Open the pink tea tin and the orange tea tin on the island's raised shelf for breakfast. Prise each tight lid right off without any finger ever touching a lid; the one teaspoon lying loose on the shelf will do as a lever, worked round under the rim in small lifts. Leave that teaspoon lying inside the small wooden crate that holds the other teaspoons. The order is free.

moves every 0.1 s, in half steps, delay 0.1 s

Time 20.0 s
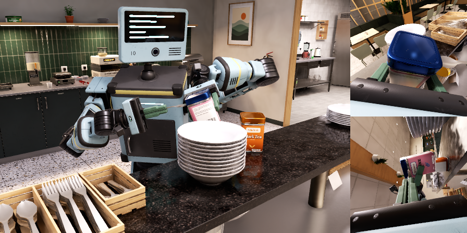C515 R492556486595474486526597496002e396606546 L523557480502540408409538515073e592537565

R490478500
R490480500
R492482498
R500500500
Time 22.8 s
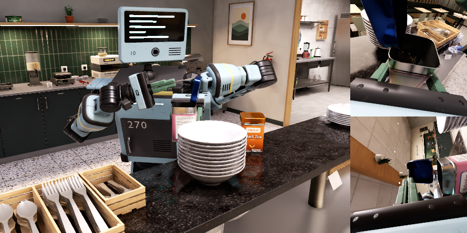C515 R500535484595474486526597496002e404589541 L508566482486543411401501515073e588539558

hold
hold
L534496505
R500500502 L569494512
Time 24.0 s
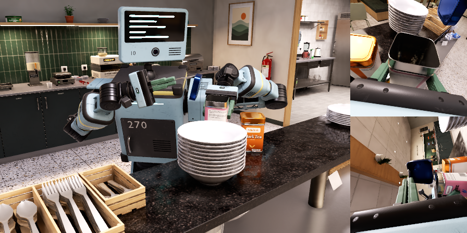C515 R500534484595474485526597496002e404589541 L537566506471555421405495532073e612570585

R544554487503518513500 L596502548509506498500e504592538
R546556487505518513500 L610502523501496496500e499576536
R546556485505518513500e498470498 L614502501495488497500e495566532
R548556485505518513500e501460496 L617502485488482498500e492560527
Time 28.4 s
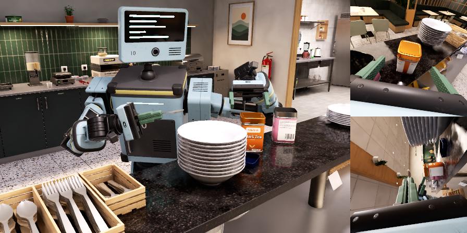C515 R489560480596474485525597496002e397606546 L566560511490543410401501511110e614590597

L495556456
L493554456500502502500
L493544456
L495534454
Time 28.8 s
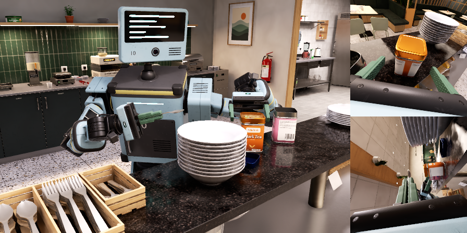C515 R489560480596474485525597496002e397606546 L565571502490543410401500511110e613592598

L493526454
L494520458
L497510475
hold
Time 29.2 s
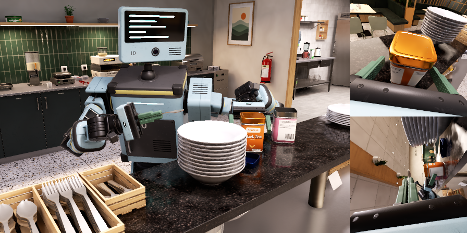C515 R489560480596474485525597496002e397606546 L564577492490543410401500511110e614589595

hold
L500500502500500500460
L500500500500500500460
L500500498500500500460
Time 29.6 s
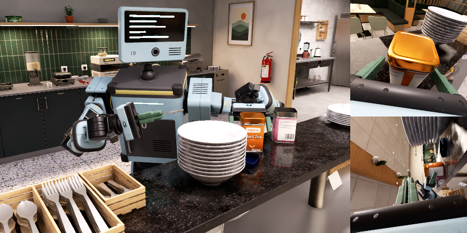C515 R489560480596474485525597496002e397606546 L564578491490543410401500511106e614588594

L500500500500500500460
L500500500500500500460
L500500500500500500490
L500500500500500500490
L500500500500500500490
hold
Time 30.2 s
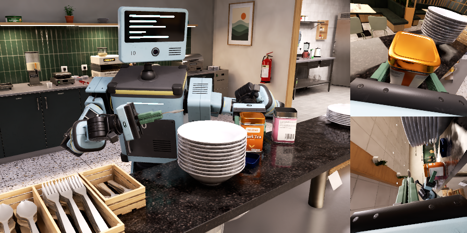C515 R489560480596474485525597496002e397606546 L564578491490543410401500511073e614588594

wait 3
L498466508
L490436510500500498500
L459434492498502489500
L424450470497504483500
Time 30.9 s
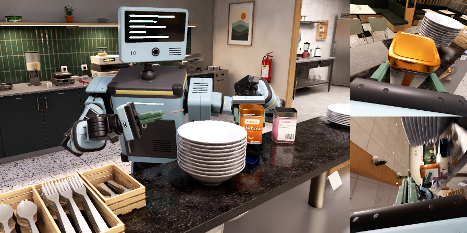C515 R489560480596474485525597496002e397606546 L562569492490543410401501512073e614585592

L401462455496504479500
L396466452495504476500e456384417
L398472459495504476500
L404476470497504477500
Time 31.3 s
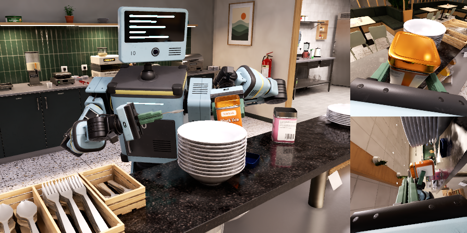C515 R489560480596474485525597496002e397606546 L541561482495542409403519514073e607560576

L415480488495504473500
L430486504495502473500
L460492506495500485500
L487496503
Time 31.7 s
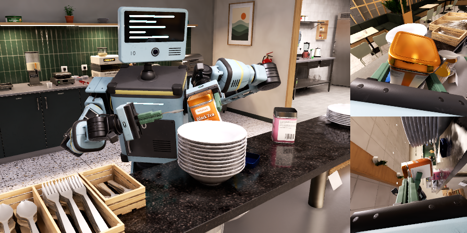C515 R489560480596474485525597496002e397606546 L523557480501540408408537515073e594542563

hold
R502500500
R500498500
R503498496
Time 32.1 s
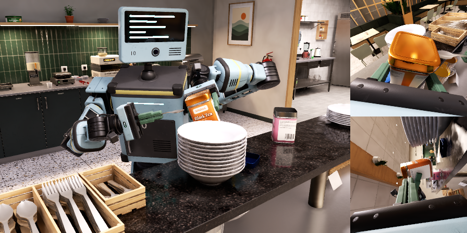C515 R489560480596474485525597496002e397606546 L523557480502539408408537514073e592540563

R506496493
R507496493
R507496493
R507496495
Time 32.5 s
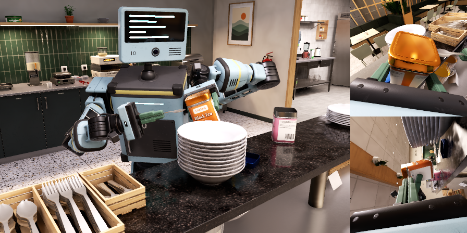C515 R491559479596474486525597496002e400605545 L523557480502539408408537514073e592540563

R509496498
R511496498
R513496499
R510496500
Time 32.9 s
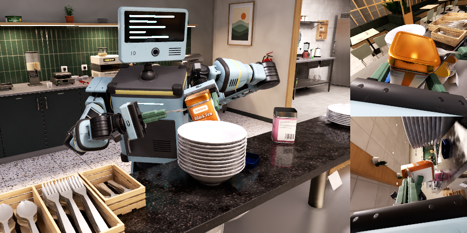C515 R493558478596474486525597496002e401604545 L523557480502539408408537514073e592540563

R498500502 L498500502
hold
hold
L500498500
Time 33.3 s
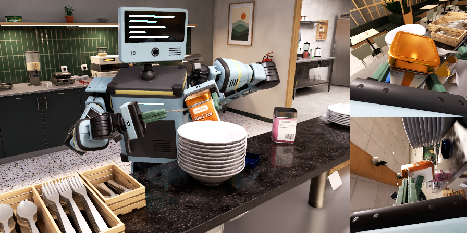C515 R492558478596474485525597496002e401604545 L523557480502539408408537514073e592541563

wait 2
R493488503
R491478502
R497490504
R504508511
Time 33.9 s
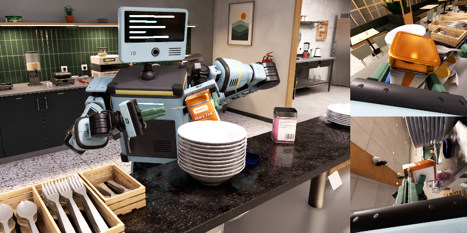C515 R491556479596475486525597496002e400602544 L523556480501539408408537514073e592540563

R510512541
R511504568
R503490554
R498484520
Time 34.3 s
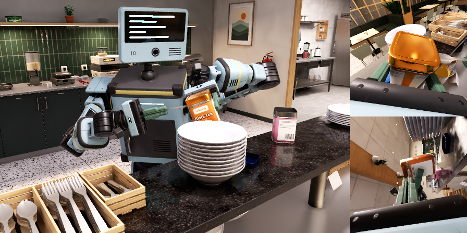C515 R493557488595474485525597496002e394607546 L523557480501539408408537515073e592541563

R500496500
R504510491
R501510478
R496502469
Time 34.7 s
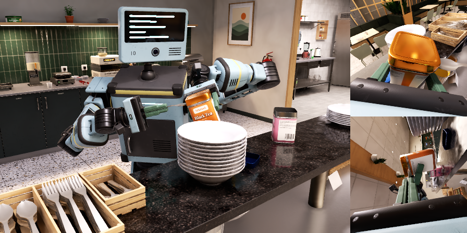C515 R493557488596475486525597496002e395607546 L523557480502540408408537514073e592541563

R492488480
R491480492
R492478500
R492480500
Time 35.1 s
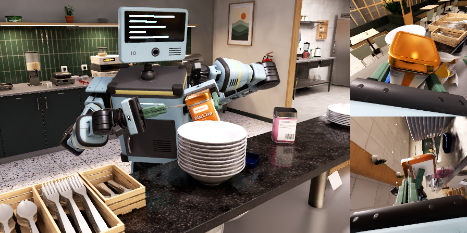C515 R492555484596476486524597497002e396603545 L523556480501539408408537514073e592540563

R496490501
hold
hold
hold
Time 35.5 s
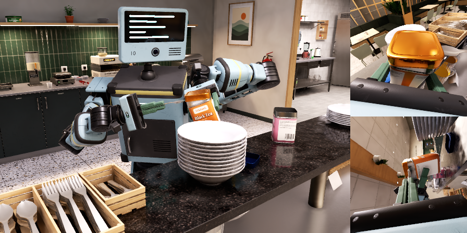C515 R491553484596474485525597496002e396603545 L523557480502539408408537514073e592541563

R500498500
R502496500
R504492499
R508488500
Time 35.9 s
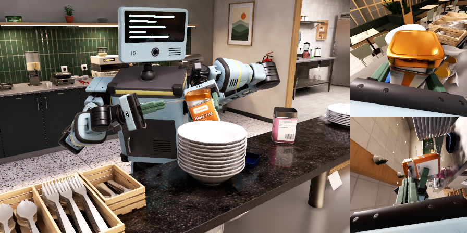C515 R491552484596474485525597496002e396603545 L523557480502539408408537514073e592541563

R510486500
R514484501
R513486499
R509486498
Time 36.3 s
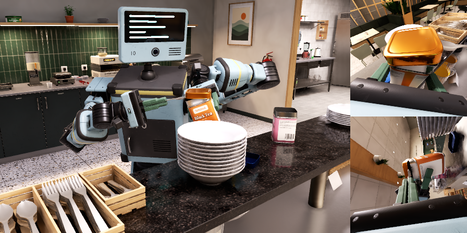C515 R493550484596474485525597496002e398601544 L523557480502539408408537515073e592540563

R506484499
R506480499 L500500502500500502500
R508480500 L493512503500500508500
R508484500 L487524503503500515500
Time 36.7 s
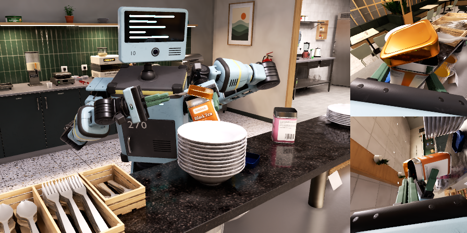C515 R495546483596474485525597496002e399598543 L523557480501539408408536515073e592541563

R511484498 L477532503504500521500
R513482499 L468530506503500525500
R513482499 L462522508505500526500
R513482499 L458514508505500526500
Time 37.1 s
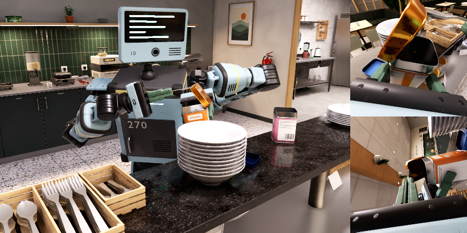C515 R497542483596474485525597496002e402595542 L517564481494541409403520515073e592543561

R510480500 L458510508505500526500
R508478500 L462506506503500523500
R506474499 L476504505501500515500
R504472501 L489502504501500506500
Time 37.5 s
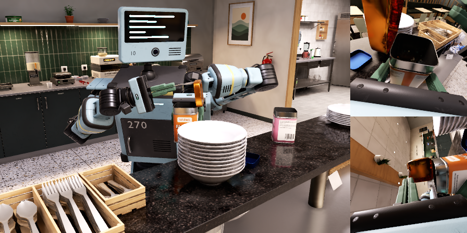C515 R500537483596474485525597496002e404590541 L508566482487542410401501515073e589542557

R502480502
L498498500500500502500
hold
hold
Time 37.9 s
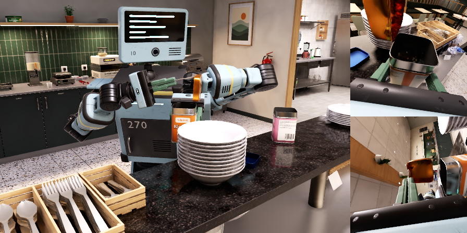C515 R500534483596474485525597496002e405588541 L508566483486542411401500515073e588542556

L536498503
R500500500 L572498507
L590498508e566558555
L592498509e562564558
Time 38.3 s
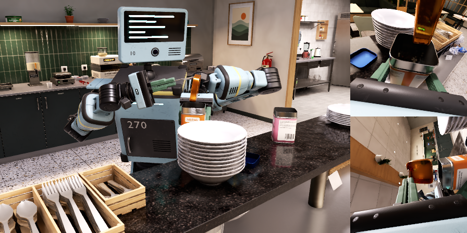C515 R500534483596474485525597496002e405588541 L518566483486542411401500515073e595546561

L594498511e555566562
R498504500 L595498515498498500500e550572565
R501528494501500506500 L601500523498496500500e545582569
R502556488503500513500 L608506529500494500500
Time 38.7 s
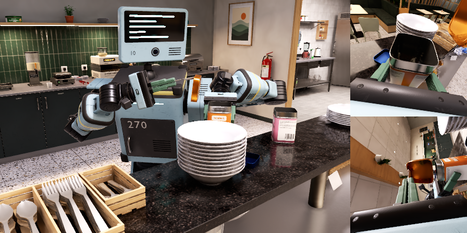C515 R500535483596475485525597496002e405588541 L539566487487542410401500515073e607561575

R501564486503500517500 L607506528500494500500
R499570484502500519500 L595510526
R501570484502500519500 L562524515
R501570484503500517500 L531538500500498500500
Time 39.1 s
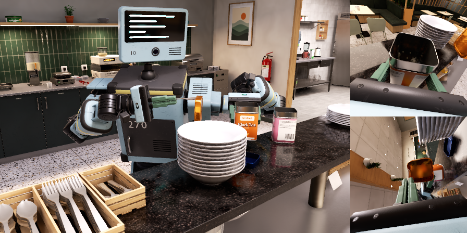C515 R500552479598490485510599498002e403591542 L562570493489542410401499512073e614584592

R501568484503500517500 L510544492
R499564485503500515500 L500540490
R500550490501500513500e496500499 L499522496
R503540496500500508500 L498506500
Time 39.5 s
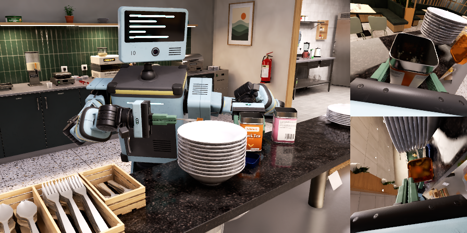C515 R500565476599500485500600500002e403592542 L563578491490542410401500511073e614587594

R502532498501500504500 L500502502
R504530499501500504500
R509524498501500506500
R517516497500500508500
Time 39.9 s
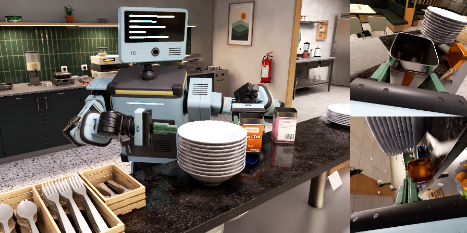C515 R501573475599505485495600501002e403594542 L563578491490542410401500511073e614587595

R529506498502500511500 L500502500
R533500497502500511500
R523500497500500508500
hold
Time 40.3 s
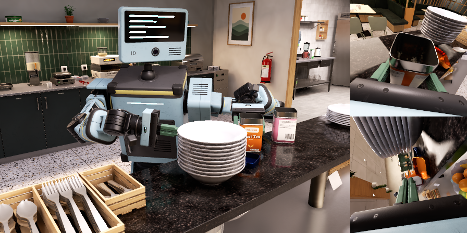C515 R507573475598512486489599502002e407590541 L563578491490542410401500511073e614587595

hold
hold
L500500500500500500500
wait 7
R496496501 L500498500500500500537
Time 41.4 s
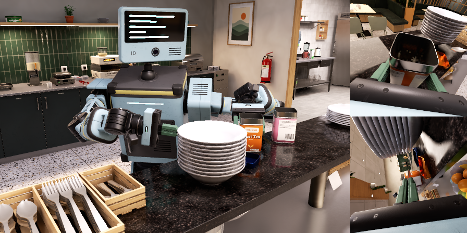C515 R507573475598512485488599502002e408589541 L563578491490542410401500511073e614587594

R473478505 L500500500
R446460505500504500500
R426450495500512500500
R417450479502522500500 L499498506
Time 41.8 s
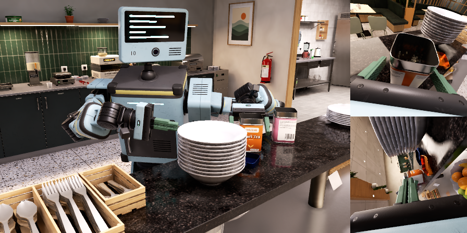C515 R499567475598513483488599502002e402587541 L563578491490542410401500511110e614587594

R407454456502540500500 L505488527
R400456439502554502500 L508474551
R399456426502558502500 L508460561
R405456417502558502500 L506448558500498500500
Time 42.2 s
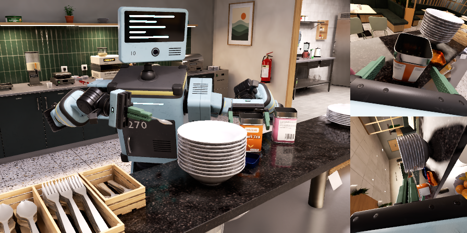C515 R478557464587514452488599507002e384579544 L564574499490542410401500511110e614590597

R414460403504560503500 L506440548
R421460396504558501500 L503432544
R434462407502550500500 L499422547
R447470422502542502500 L493414552
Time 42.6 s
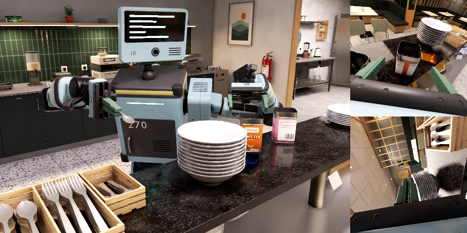C515 R460548444559516421491599513002e381561546 L565560510490542410401500511110e614590596

R469482455500526500500 L492420549
R489496483500510500500 L494434540
L496464522
L499488506
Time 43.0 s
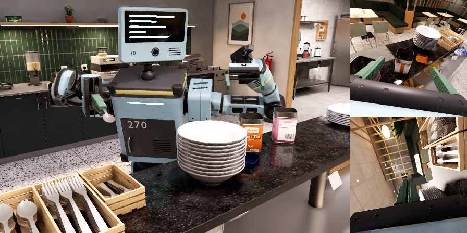C515 R454545436546516413492599514002e388556546 L563544520490542410401500511110e614580592

hold
R502500500
R502504500 L500502498
R501522496502500500500e498522491 L499516496502500500500e500514492
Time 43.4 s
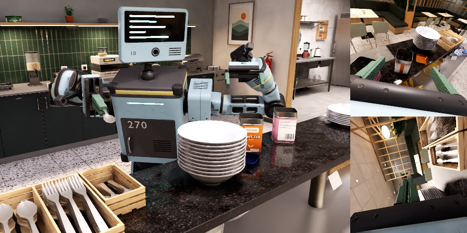C515 R454545436546517413492599515002e388556546 L563543521490542410401500511110e614579592

R500546492e491552482 L498536491e496534479
R498560491502500498500e484572476 L500550492502500498500e496554471
R498544498e484570480 L500544498e495556473
R501532506e487566483 L501540504e495554474
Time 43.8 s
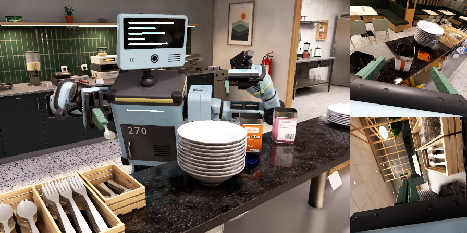C515 R454556434546518413493598517002e386566543 L563552519490544411401500511110e613586588

R502516511496500501500e493556486 L502530509498498502500e497544477
R500502508e498538491 L502514509e499528484
R501494504e501516496 L501500504498500500500e498508491
R502496502
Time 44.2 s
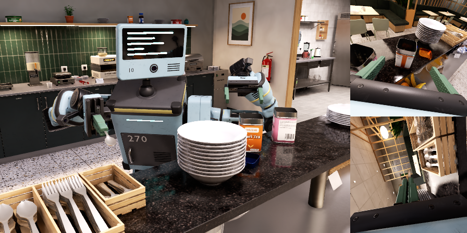C515 R454559436546517413492599515002e384578539 L563557520490543410401500511110e612596583

hold
hold
L498502500
R499506494504504489500
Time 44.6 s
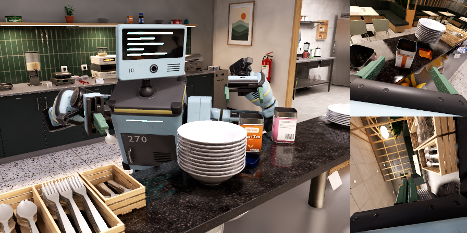C515 R454558436546517413492599515002e384578539 L563557520490543410401500511110e612596583

R501510486515510466500 L500500500
R504514478523514448500
R506518473529518437500
R504520470533520429500
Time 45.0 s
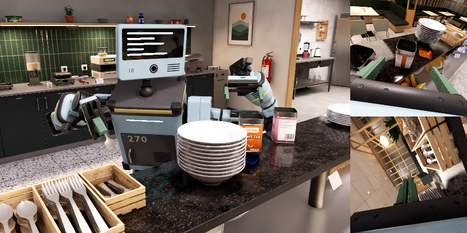C515 R454561432543515411522594527002e387581538 L563557521490543410401500511110e612596583

R504520470533522427500
R504520470533522429500
R504520472533522429500
R504520472533522427500
